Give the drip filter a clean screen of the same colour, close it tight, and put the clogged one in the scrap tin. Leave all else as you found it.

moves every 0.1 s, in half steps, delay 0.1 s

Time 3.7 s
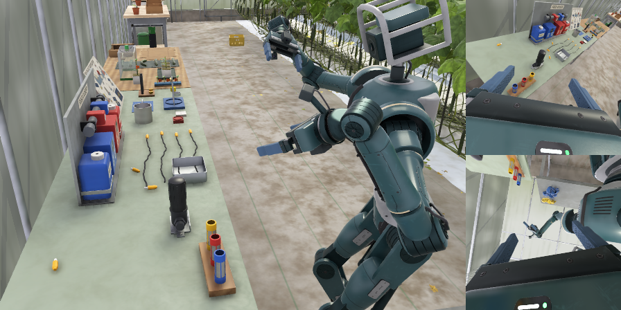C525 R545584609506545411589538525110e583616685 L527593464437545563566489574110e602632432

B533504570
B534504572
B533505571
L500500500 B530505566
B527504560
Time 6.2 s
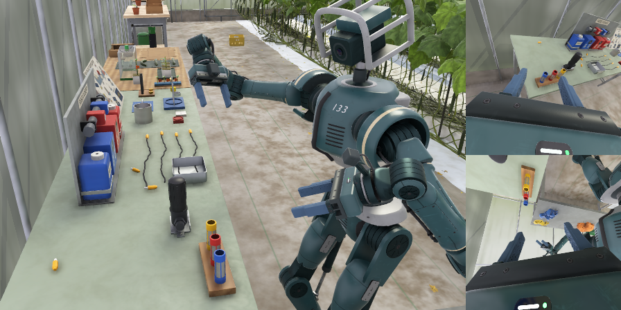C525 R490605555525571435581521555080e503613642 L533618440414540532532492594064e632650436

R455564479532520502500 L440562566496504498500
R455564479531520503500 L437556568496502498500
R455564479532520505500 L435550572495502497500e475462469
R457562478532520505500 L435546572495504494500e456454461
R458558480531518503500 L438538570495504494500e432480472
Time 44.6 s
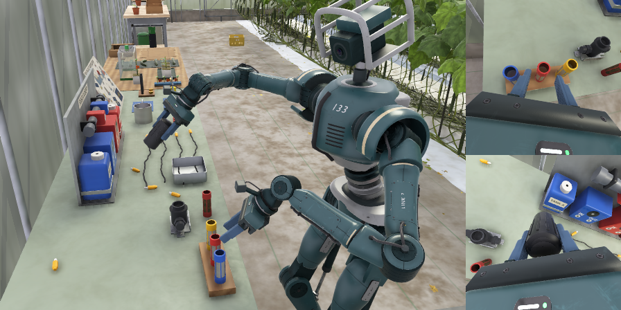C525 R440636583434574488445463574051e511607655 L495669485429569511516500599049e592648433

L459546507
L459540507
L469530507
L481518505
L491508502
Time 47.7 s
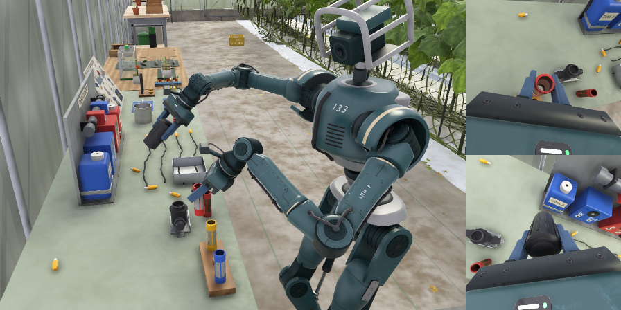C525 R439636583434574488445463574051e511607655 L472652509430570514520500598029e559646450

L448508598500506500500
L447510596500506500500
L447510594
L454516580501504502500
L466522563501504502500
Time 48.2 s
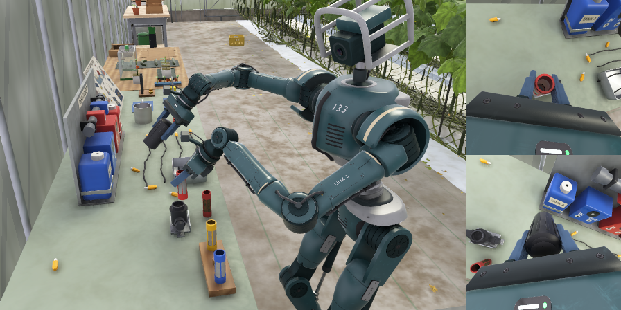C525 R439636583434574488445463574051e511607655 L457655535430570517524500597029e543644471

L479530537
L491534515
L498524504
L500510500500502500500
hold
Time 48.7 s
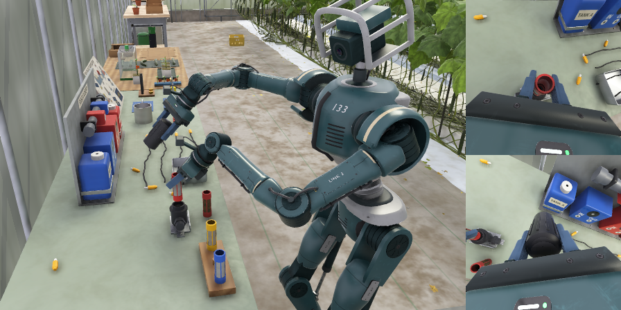C525 R439636583434574488445463574051e511607655 L453661542430569519526500597029e541645479

hold
hold
L500508497
L500516497
L502522499
L502524499
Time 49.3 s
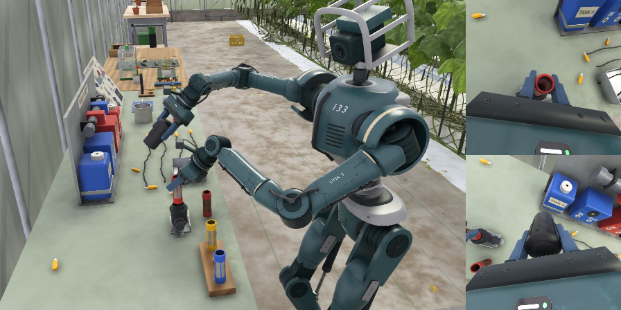C525 R439636583434574488445463574051e511607655 L453664542431569519526500596029e541646479

L502524499
L500520500
L500510500
hold
hold
L502504499500500500527
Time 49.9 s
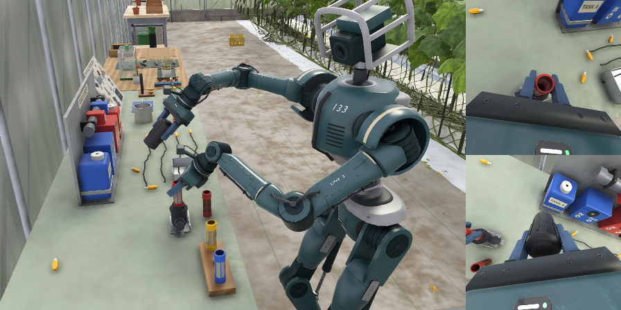C525 R440636583434574488445463574051e511607655 L453668542430569519526500596029e543648479

L503500500
L509490498
L516480495
R504498492500500497500 L533468487
R506498482502500493500 L547458478
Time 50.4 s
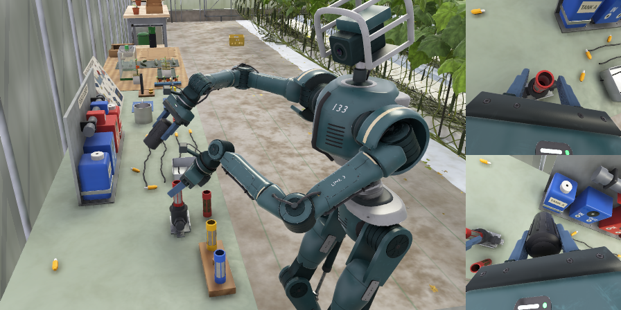C525 R440636583434575488445463574051e511607655 L456666541430569519526500596056e543648477

R512498467503498485500 L557456459500502500500
R518500452504498479500 L564460439501506502500
R526500436506498472500 L564470423502508503500
R531498427508496468500 L561478416502508503500
R533496425508496465500 L557480414501508504500
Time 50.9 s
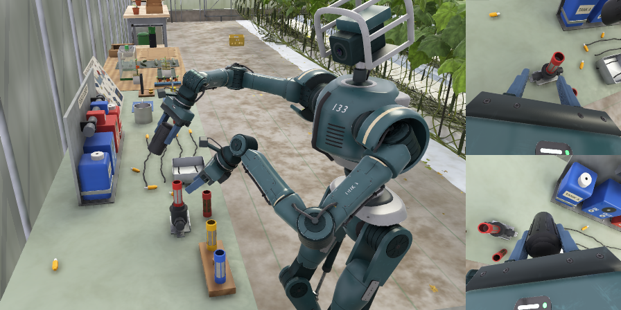C525 R445636571450586491437471572051e504604645 L473655526430567523531500595056e551649461

R533496425508496465500 L555482415501510504500
R534494424507496467500 L550484424502508503500
R534494424507496467500 L541486436501506502500
R531496429507496467500 L529490456501506502500
R529500433506496469500 L517494473
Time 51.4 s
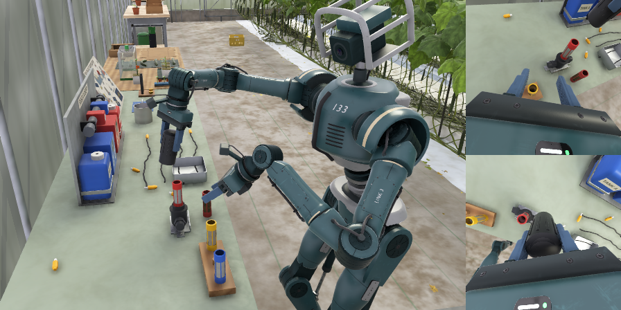C525 R454635550481598496427489567051e496600621 L486651506429565529537500593056e570647441

R523510446506496475500 L508498488
R517522461503498482500
R509532480
R502532493500500497500
R500520500
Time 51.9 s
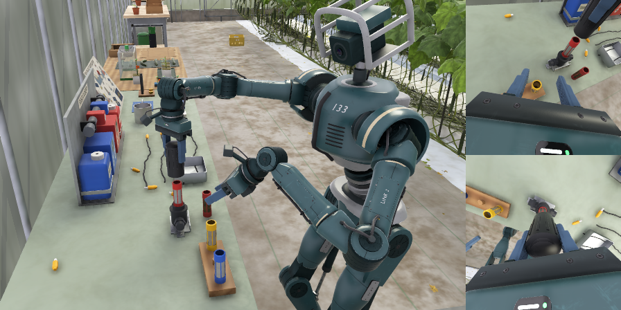C525 R459640539499600500425499566051e495601604 L488650504429564530538499592056e574646438

hold
hold
hold
R500508500499500498500
R500520500500498497500
R500538500
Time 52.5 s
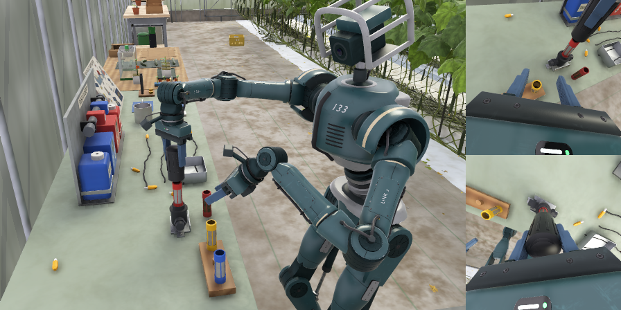C525 R459643539500600500424500565051e495602604 L488650504429564530538499592056e574646438

R500552500
R501566502
R501570502
R500562500
R500548500
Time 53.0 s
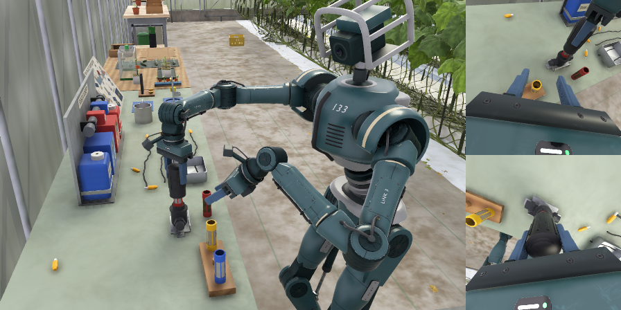C525 R459660539501600500424500565051e494610605 L488650504429564530538499592056e574646438

R500532500
R500522500
R500516500
R502514499
R500508500
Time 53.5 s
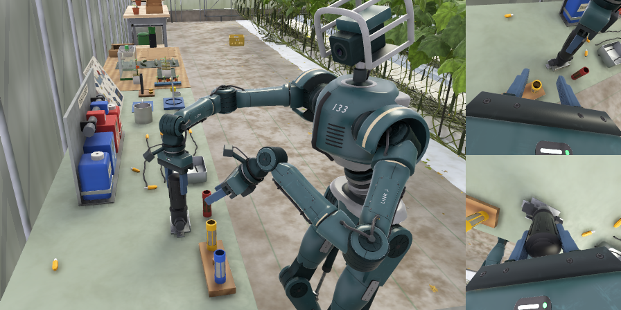C525 R459667539500600500424500565051e495614605 L488650504429564530538499592056e574646438

hold
L499500498
hold
R500504500500504500500
R500504500500526500500
R500504500500554500500
R500506500501580502500
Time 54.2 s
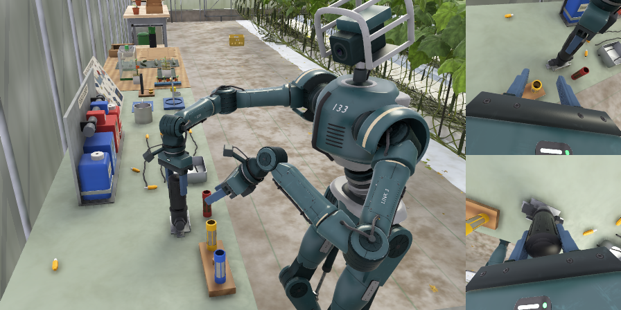C525 R459667539501600500430500571051e495614605 L488650504429564530538499592056e574646438

R500506500501598502500
R500506500501608502500
R500506500501608502500
R500506500501608502500
R500506500502608503500
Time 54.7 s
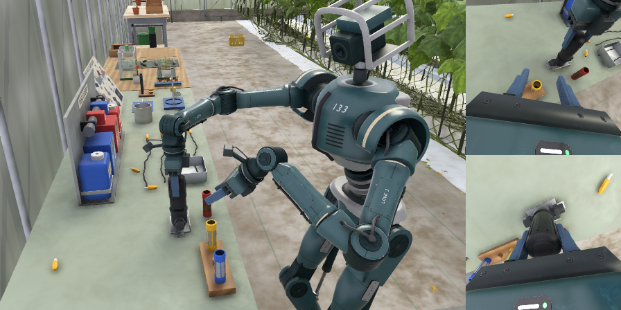C525 R459667539501600499511501599051e495615605 L488650504429564529538499592056e574646438

R500506500502606503500
R500506500504608502500
R500506500503608500500
R500506500503608500500
R500506500503608500500
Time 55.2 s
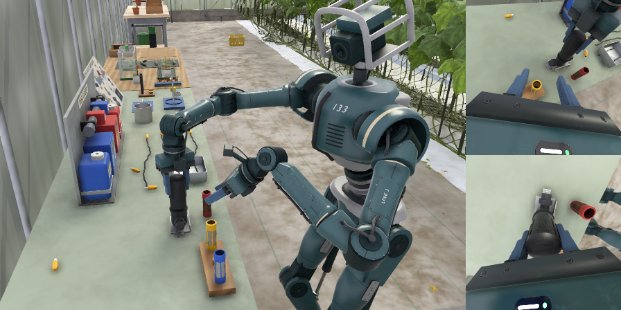C525 R459667539500600498590501544051e495616606 L488650504429564529538500592056e574646438

R499506498503608500500
R499506498503608500500
R500506500503608500500
R500506500503608500500
R500506500503608500500
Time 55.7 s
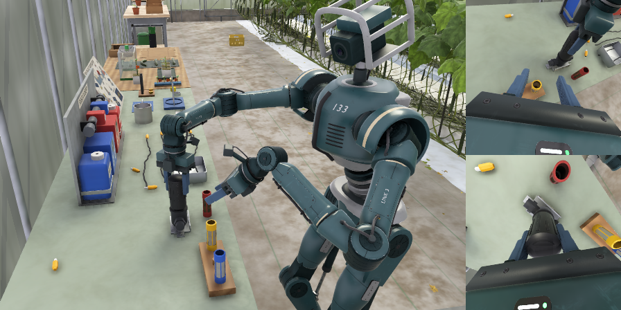C525 R459668539499600498585500448051e495617606 L488650504429564529538500592056e574646438

R500506500504608499500
R500506500504608499500
R500506500504608499500
R498506501504608499500
R498506501504608499500
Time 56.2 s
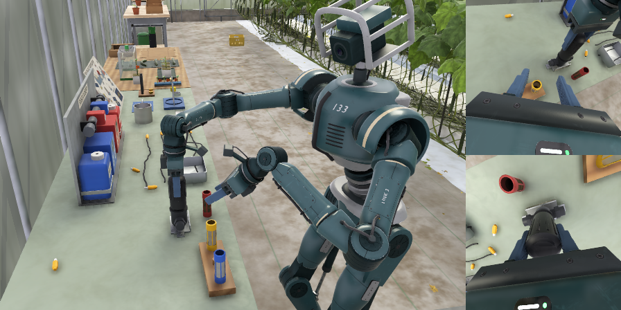C525 R459668539499600499501499400051e495619606 L488650504429564529538500592056e574646438

R500506500504608499500
R500506500504608499500
R500506500504608499500
R500506500504608499500
R500506500503606498500
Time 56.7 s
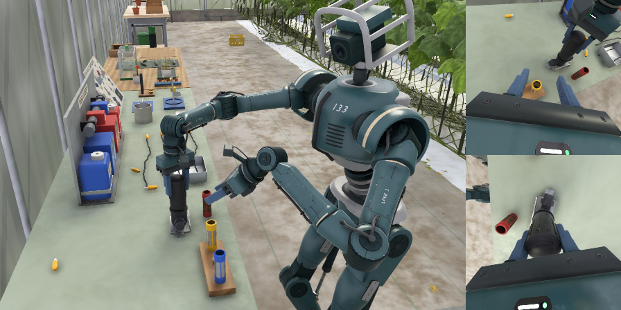C525 R459668539499600499416499446051e495620605 L488650504429564529538500592056e574646438

R500506500502590499500
R500506500502570499500
R500506500502540499500
hold
hold
